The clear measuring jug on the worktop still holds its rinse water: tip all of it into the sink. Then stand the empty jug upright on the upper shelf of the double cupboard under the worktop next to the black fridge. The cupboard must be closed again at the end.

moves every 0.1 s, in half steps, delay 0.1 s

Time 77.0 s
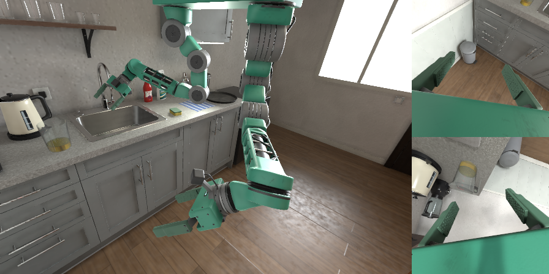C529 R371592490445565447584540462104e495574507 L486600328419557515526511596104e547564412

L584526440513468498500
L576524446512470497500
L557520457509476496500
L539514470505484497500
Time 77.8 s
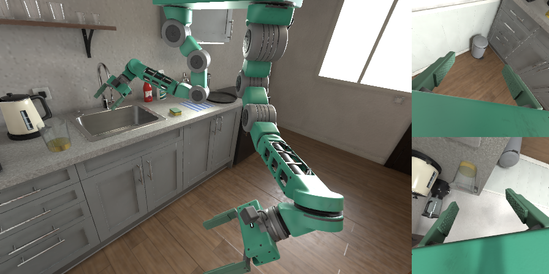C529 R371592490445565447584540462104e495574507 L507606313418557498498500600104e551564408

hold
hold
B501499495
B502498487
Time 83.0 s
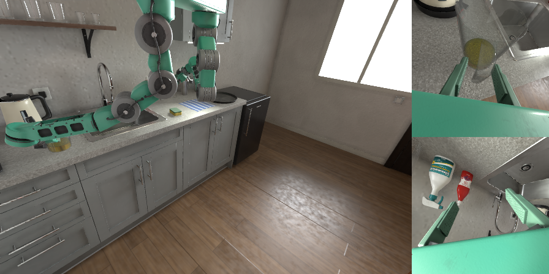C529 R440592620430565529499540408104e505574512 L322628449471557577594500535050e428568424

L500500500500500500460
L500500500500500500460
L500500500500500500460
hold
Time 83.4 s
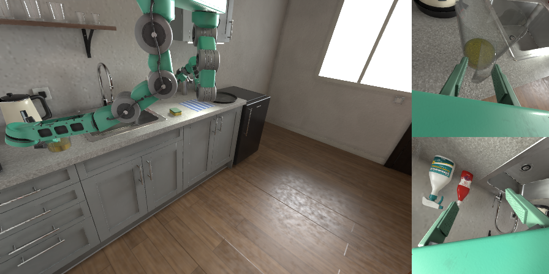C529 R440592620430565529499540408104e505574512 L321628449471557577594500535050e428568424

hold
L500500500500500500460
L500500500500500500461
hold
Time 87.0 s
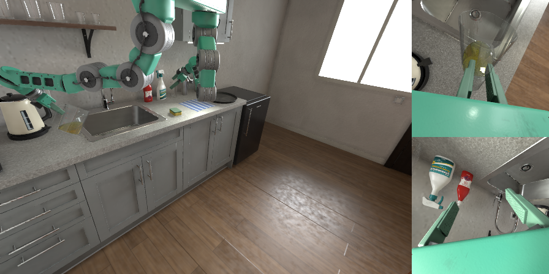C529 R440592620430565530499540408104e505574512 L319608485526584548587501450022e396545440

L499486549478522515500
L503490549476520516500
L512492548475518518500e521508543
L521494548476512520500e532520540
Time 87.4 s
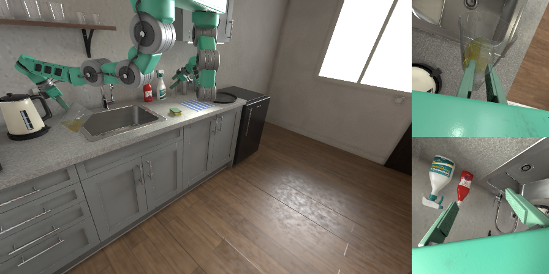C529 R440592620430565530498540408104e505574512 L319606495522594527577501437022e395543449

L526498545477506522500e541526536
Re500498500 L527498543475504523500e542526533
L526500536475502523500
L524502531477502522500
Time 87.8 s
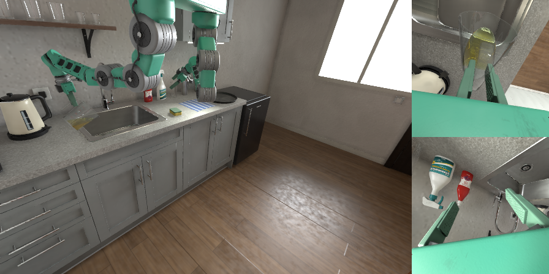C529 R440592620430565530498540408104e505575512 L325606505506599508574501433022e404548456

L520504524479500521500
L519506522478500519500
L518508520478500519500
L518508520479500521500
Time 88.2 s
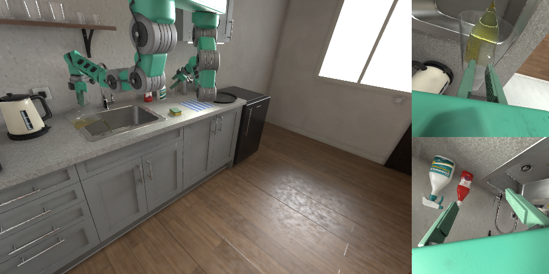C529 R440592620430565529499540408104e505575512 L329607510491599491574501432022e411552461

L521508521479500521500
L522504523478500519500
L522496523476500520500
L523490525477500522500
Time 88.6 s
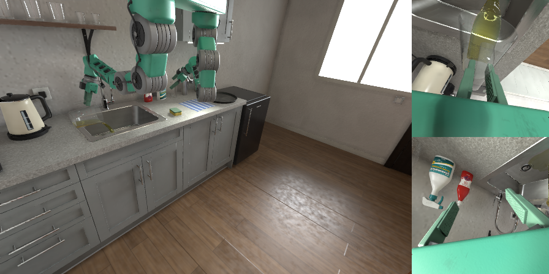C529 R440592620430565530498540408104e505574512 L333609514476594475574501432022e417555466

L524488526477500522500
L524488526477500522500
L524492526479500521500
L525496526479500521500
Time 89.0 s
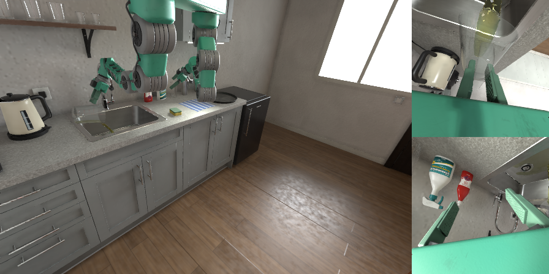C529 R440592620430565530498540408104e505574512 L338606520461583460573501432022e422555471

L525500524478500519500
L522500523482500518500
L515500517486500513500
L510500511490500507500
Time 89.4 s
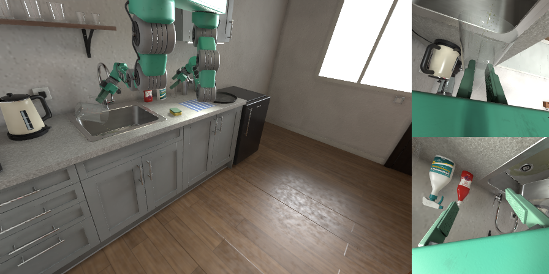C529 R440592620430565530498540408104e505574512 L342606525451571449573501432022e425554478

hold
L501498502498500501500
hold
L500500500498500501500
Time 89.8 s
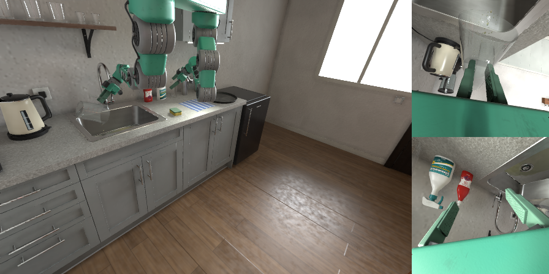C529 R440592620430565529499540408104e505574512 L343606526450568446573500432022e425553480

hold
hold
L500498500
hold
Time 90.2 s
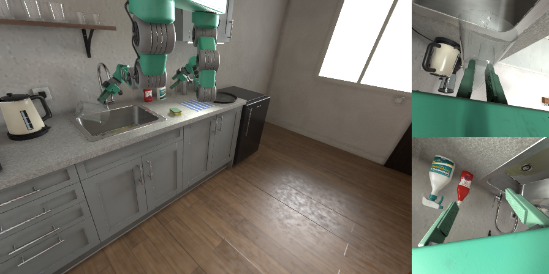C529 R440592620430565529499540408104e505575512 L343606526450568446573500432022e425553480

R496502495502498499460 L498498496502500499500
R485506487505492497460 L497498493505500496500
R472514473510484493460 L490500485510500489500
R460520462515476490500 L486502476516500483500
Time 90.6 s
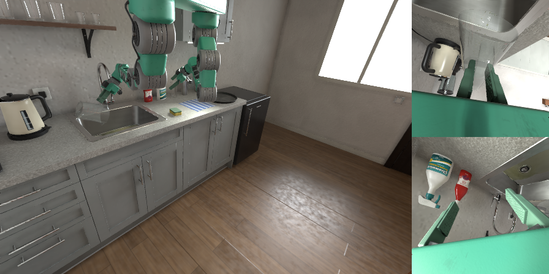C529 R438593618430565528503542409104e505574511 L343606525452570448573500432022e425554479

R451526452519470489500 L481500469523500478500
R446528448521468488460 L481500465526500476500
R445526449521468488460 L478496464527498474500
R447526450521468488500 L479498466527498474500
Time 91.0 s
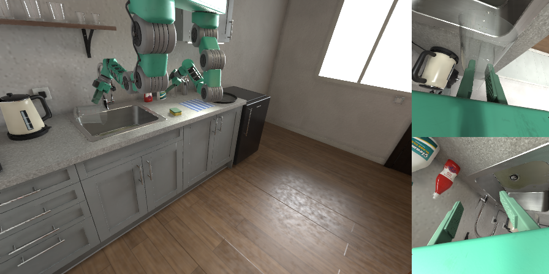C529 R427598608430568523525553419075e512574510 L339607518464585462573500432022e424556471

R447524450521468488500 L479496466526500475500
R447522445522468490500 L482496462523502474500
R450522442523468492500 L487492458519506475500
R450522442523468492500 L490490451513514476500
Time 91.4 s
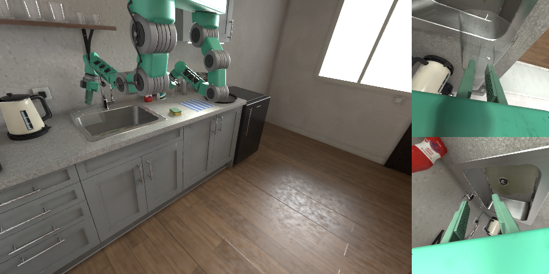C529 R416603597431570518547562437048e520574514 L335606510482596479573499431022e419555464

R453520443523468492500 L496490444502522477500
R451518444523468493500e513500518 L500490440496526478500e486500480
R450520442523468493500e515504537 L503488437493530477500
R452520441523468493500e509508542 L504488434492530479500
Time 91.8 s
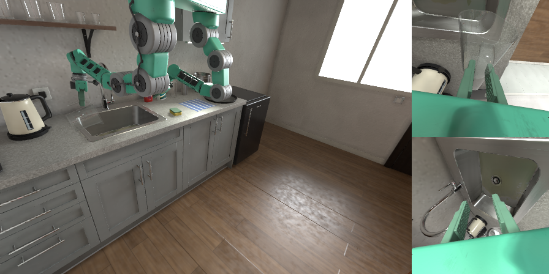C529 R407607584431571514563568461048e526574521 L335604498495598483560489420022e417555458

R451518439522468494500e504510540 L504490429492530479500
R455518437522468496500e501508539 L507492426492530477500
R457518436523468498500e500508538 L510496422492532477500
R458516434523468498500e497510537 L512498419492532477500e503484474
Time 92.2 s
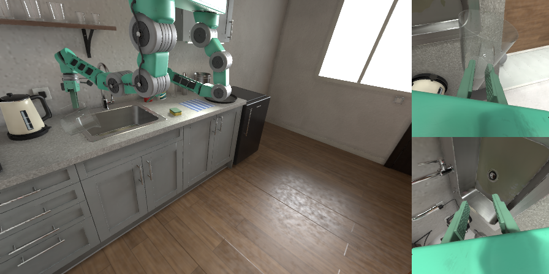C529 R397612571432572510571569489048e527576529 L337602484507597478537477410022e415554454

R458514431523468498500e496508520 L514500414492530477500e507476472
R458512431524468500500e487512533 L515500411492530477500e508476474
R459514433524468500500e492512520 L517500410494530478500e511478472
R459514433523468498500 L519502409492530479500
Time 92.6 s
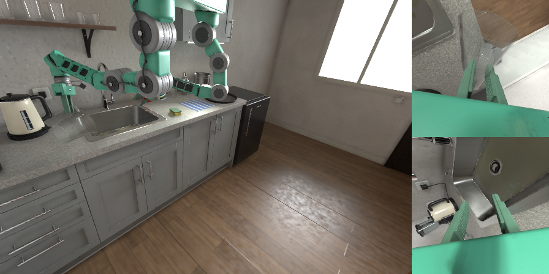C529 R388615557430571507571568518048e526578537 L340602465516594470512468406022e416550449

R460514430523466498500e481508516 L522504406492532477500e517480474
R462514429522466500500e470514521 L527508403492532477500e521478474
R466514428523468502500e471512518 L532510399492530477500e527490472
R467512425524468504500 L534512395492530477500
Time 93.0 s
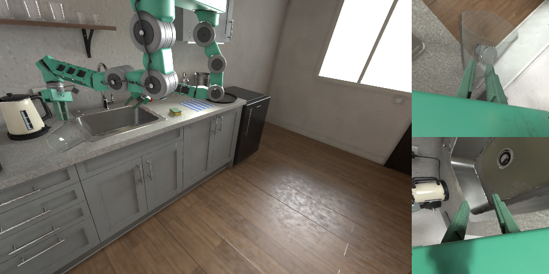C529 R380618542429571502563562546048e520580542 L345603445523589461485464408022e420547443

R471508425522468505500 L534512395492530477500
R472510422522468505500 L537514396492532479500
R474510422522466505500 L540516397492532477500e542528476
R475510423522466505500 L542516398492530477500
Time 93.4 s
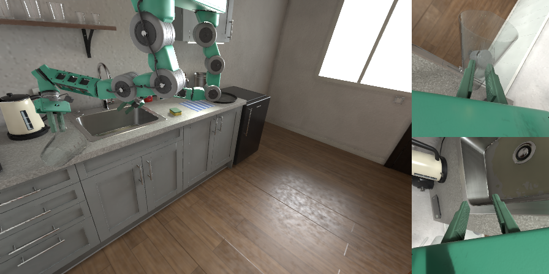C529 R374620526427568497548554569048e514582545 L353607423526583452459464416022e428552437

R473508424522468505500 L548518400492530477500
R472510422523468507500 L555522401492530479500
R477510423523468507500 L558526404492530479500
R480510421523466507500 L558526404492530477500
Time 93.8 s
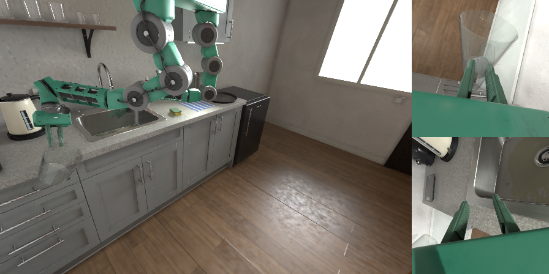C529 R368622510425566491527543586048e507583545 L364611402527577442436469429022e439559433

R484506419522468509500 L556524407492530477500
R488506419520468510500 L556526409492532479500
R493506419519468511500 L560532416492532479500
R492506418519466511500 L565536423492532477500
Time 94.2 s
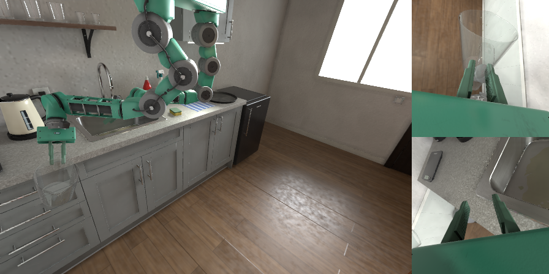C529 R366624493424563484503529596048e500584543 L376617383524569432418477447022e453565432

R492506418521466512500 L566538429492530477500
R492504418521466512500 L568538432492530477500
R494506418519468513500 L567538435492530479500
R494506417519468511500 L562538440492530479500e560504524
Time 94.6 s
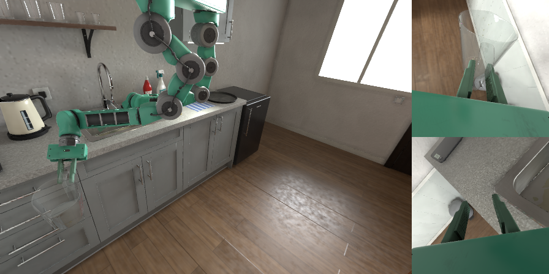C529 R364625476424559474477513597048e495584541 L390624368519562424406489468022e467567434

R495506429516472510500e482506486 L549530450494524483500e545512525
R495502447512478507500e480496485 L535522466497516488500e532512520
R499502470509486505500 L518510482497510495500
R498502487
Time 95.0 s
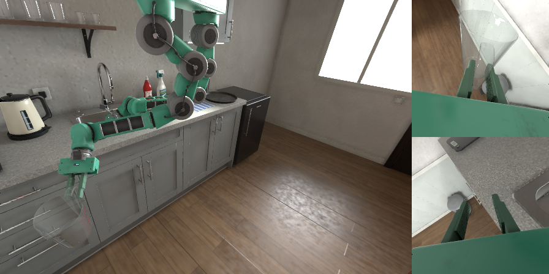C529 R363626462425557467460501592048e489584537 L400630359514558420401499483022e477568439

R501502497 L502502499
hold
hold
hold
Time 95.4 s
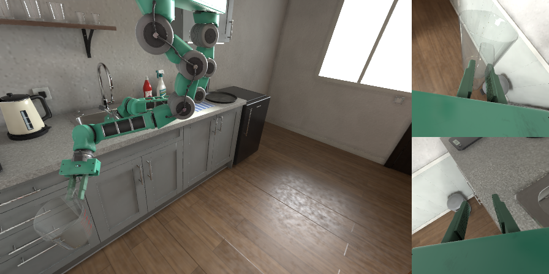C529 R363626461425557466459500591048e489584536 L401631359513558419401500484022e478568440

B499497498
B498492495
L501500502499500498500 B496487491
B494481487
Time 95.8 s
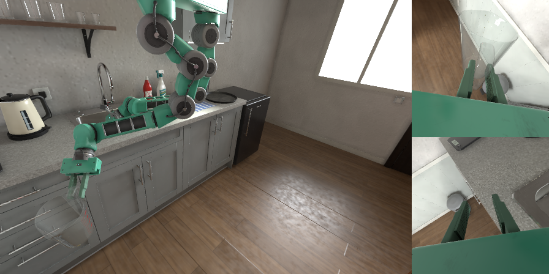C529 R364626464425557467460500591048e490584537 L401631361512558419401500485022e479568441

R500500500 B492475484
B491470481
B489466477
B488461473
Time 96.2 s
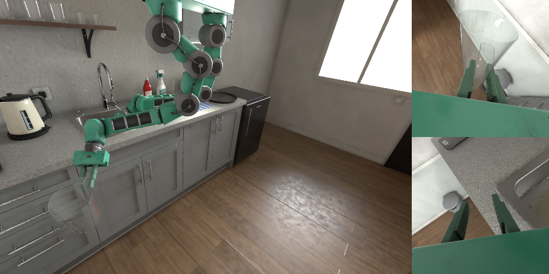C529 R371626480423557471464500593048e499584545 L401631375508558419400500490022e483568449

B486457471
B485453468
B483448465
B482445463
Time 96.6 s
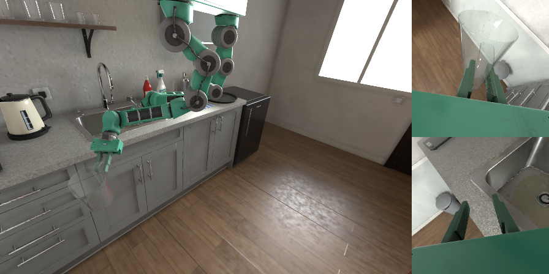C529 R384626506421557478473500596048e516584558 L404631398501558418400500500022e492568464

B481442461
B480439459
B479437457
B478435455
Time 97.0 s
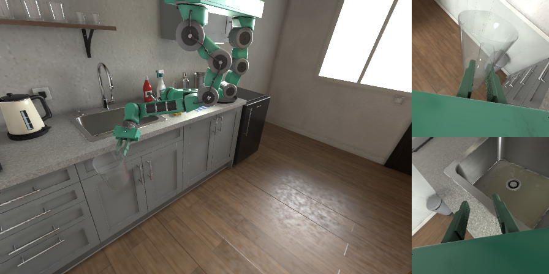C529 R404626538419557488485500599048e542584573 L412631429491558419401500512022e507568483

B477433454
B477431454
B477431453
B477431453
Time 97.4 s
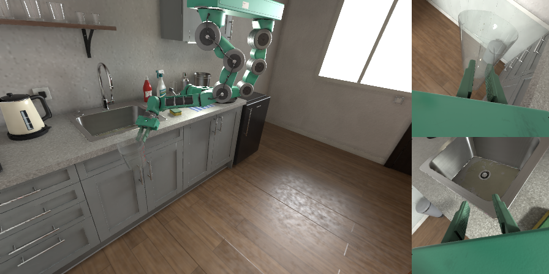C529 R433626571418557499499500600048e573584587 L425631462479558421403500526022e526568502

B477431453
B477431453
B477432454
B477433455
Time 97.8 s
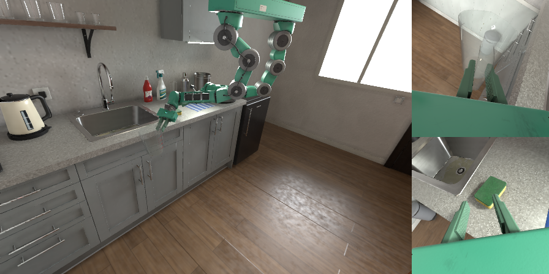C529 R466626601419557511514500599048e608584596 L443631495468558425408500539022e549568519

B478436457
B479438458
B481440459
B482443461
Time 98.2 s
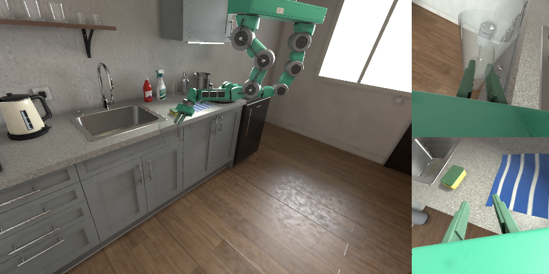C529 R501626624421557522527500596048e641584600 L464631521458558430414500551022e572568532

B483447464
B484450467
B485455470
B487459472
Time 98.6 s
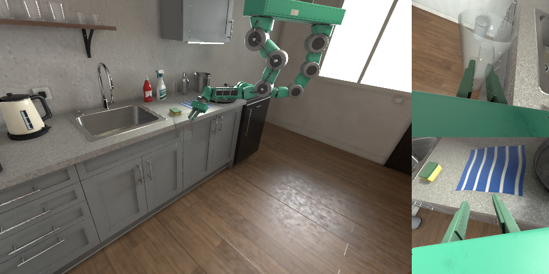C529 R532626639424557530537500593048e669584600 L483631541451558435420500560022e593568540

B488463474
B490468478
B492473482
B493478485
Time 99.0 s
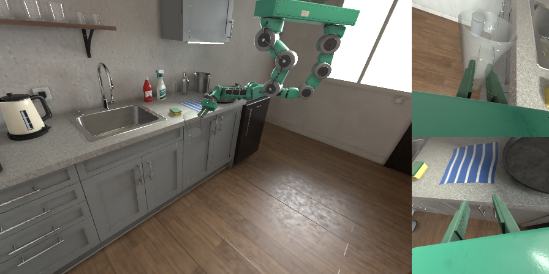C529 R553626647426557536544500590048e688584598 L497631553446558438425500566022e607568544

B495483489
B497489493
B499495496
hold
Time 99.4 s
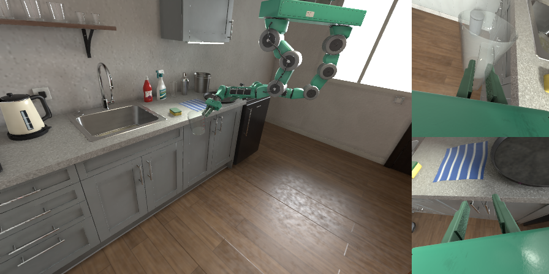C529 R562626650427557538546500589048e697584597 L503631558444558440427500568022e614568546

hold
hold
hold
L500500500
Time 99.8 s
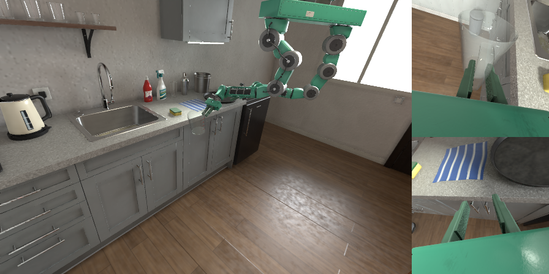C529 R562626650427557538547500588048e697584597 L503631558444558440427500568022e614568546

R500506500 L500504500
R500516500e500516500 L500514500e500516500
R500526500e500530500 L500526500e500528500
R500534500e500540500 L500534500e502538499
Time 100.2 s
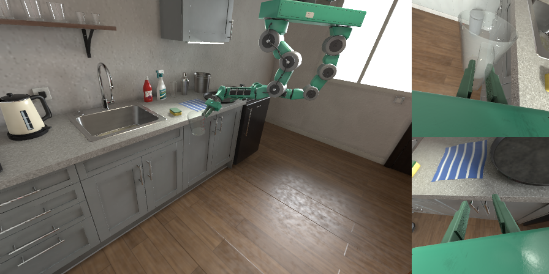C529 R562629650428557538547500588048e697585597 L503633558444558440427500568022e614569546

R500542500e500540500 L500540500e500542500
R500552500e500542500 L500552500e498544501
R500550500e500542500 L500550500e498544501
R498546501e500542500 L498546501e498544501
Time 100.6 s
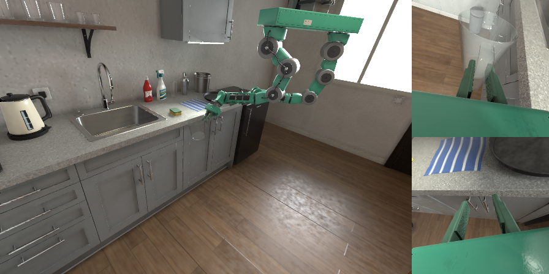C529 R562638650428557538547500588048e697593597 L503643558444558440427500568022e614578546

R498544501e500542500 L498542501e500544500
R500540500e500542500 L500540500e502542499
R500540500e502542499 L500540500e502540499
R500540500e500542500 L500538500e500540500
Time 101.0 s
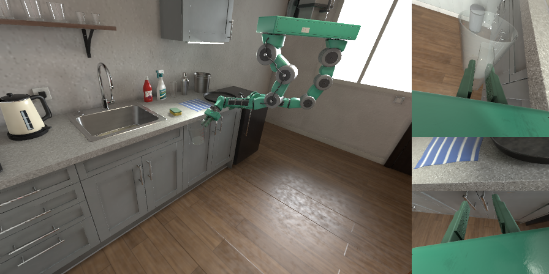C529 R562647650427557538547500588048e697602597 L503652558444558440427500568022e614587546

R500542500e500542500 L500540500e500542500
R500540500e500542500 L500540500e500542500
R500544500e500542500 L500542500e500542500
R500542500e500542500 L500540500e500542500
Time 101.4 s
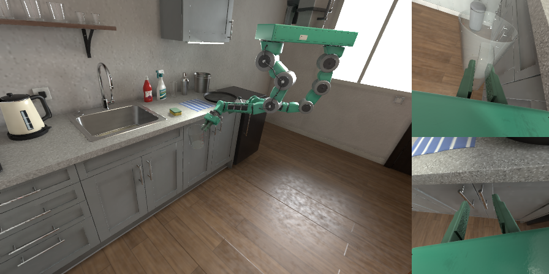C529 R562656650427557538547500588048e697611597 L503661558444558440427500568022e614596546

R500542500e500542500 L500540500e500542500
R500538500e500542500 L500538500e500542500
R499540498e500542500 L500540500e500542500
R499544498e500542500 L500544500e500544500
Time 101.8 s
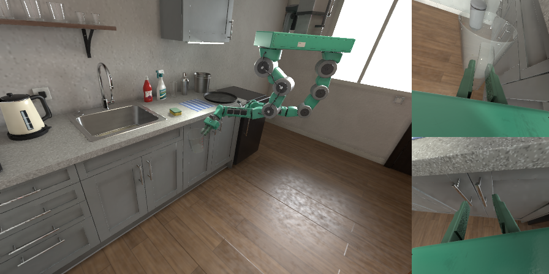C529 R562665650427557538547500588048e697620597 L503670558444558440427500568022e614605546

R500544500e500542500 L499542498e500542500
R500542500e500542500 L498540501e500542500
R500540500e500542500 L500538500e500540500
R500540500e500542500 L500538500e500542500
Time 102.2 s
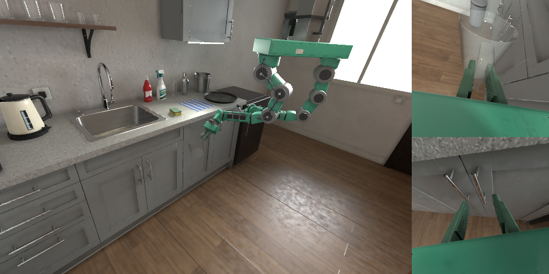C529 R562674650427557538547500588048e697629597 L503679558444558440427500568022e614614546

R500542500e500542500 L500540500e500542500
R500538500e500542500 L498538501e500542500
R500530500e500542500 L498528501e502540499
R498518501e500530500 L500518500e504528498
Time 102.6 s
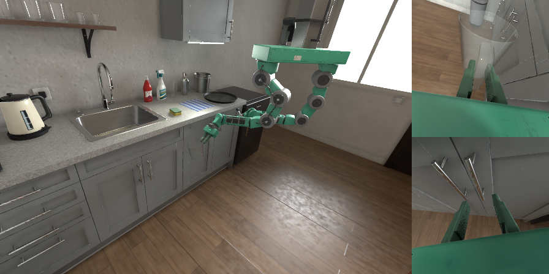C529 R562682650428557538547500588048e697638597 L503687558444558440427500568022e614622546

hold
hold
hold
hold
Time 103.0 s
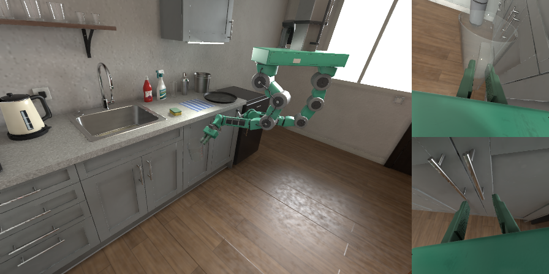C529 R561684650427557538547500588048e697642597 L503688558444558440427500568022e615626546

hold
R491506504
R479512508
R463520515
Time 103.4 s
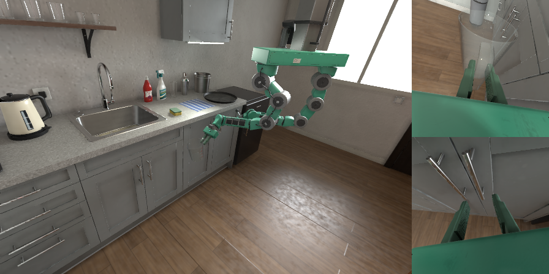C529 R560684651428557538547500588048e697642597 L503688558444558440427500568022e615626546

R452528521
R449528524
R455522521
R463518520
